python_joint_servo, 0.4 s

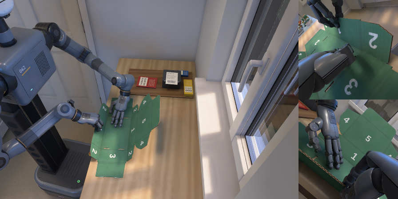R joints -2 34 -67 122 -34 -64 66, 367 -3 874, 22 6 -97, 94 25 22, 0, tips 17 36 124, 24 50 125, 6 50 123, -13 48 120. L joints 9 36 -28 105 65 -78 -63, 443 156 816, 1 6 -100, 8 100 6, 42, tips 61 -91 68, 33 -144 95, 6 -155 99, -22 -147 94. Torso joints 740. Base. Camera 818 -641 1896, -16 65 -74, 97 24 0
right.servo_j([-0.028, 0.594, -1.178, 2.133, -0.585, -1.119, 1.160])
right.gripper.move(0.000)
right.move_thumb(0.017, 0.036, 0.124)
right.move_index(0.024, 0.050, 0.125)
right.move_middle(0.006, 0.050, 0.123)
right.move_ring(-0.013, 0.048, 0.120)
left.servo_j([0.152, 0.623, -0.481, 1.827, 1.141, -1.356, -1.104])
left.gripper.move(0.042)
left.move_thumb(0.061, -0.091, 0.068)
left.move_index(0.033, -0.144, 0.095)
left.move_middle(0.006, -0.155, 0.099)
left.move_ring(-0.022, -0.147, 0.094)
torso.move(0.740)
base.move(0.000, 0.000, 0.000)

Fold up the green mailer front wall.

right.servo_j([0.137, 0.501, -1.095, 2.122, -0.132, -1.368, 0.949])
right.move_thumb(0.021, 0.066, 0.111)
right.move_index(0.023, 0.035, 0.118)
right.move_middle(0.006, 0.047, 0.122)
right.move_ring(-0.013, 0.046, 0.119)
left.servo_j([0.162, 0.623, -0.500, 1.815, 1.120, -1.365, -1.099])
left.gripper.move(0.027)
left.move_thumb(0.060, -0.090, 0.068)
left.move_index(0.033, -0.146, 0.092)
left.move_middle(0.006, -0.146, 0.109)
